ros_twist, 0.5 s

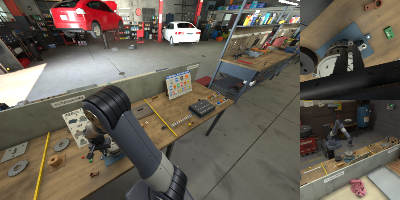R 418 217 149, 0 0 -100, 31 95 0, 13. Base. Camera 15 112 821, 67 -39 -63, -50 -87 0

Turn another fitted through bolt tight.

twist: {linear: {x: 0.000, y: 0.000, z: -0.001}, angular: {x: 0.01, y: -0.01, z: 0.00}}
gripper: {position: 0.000}
cmd_vel: {linear: {x: 0.000, y: 0.000}, angular: {z: 0.000}}
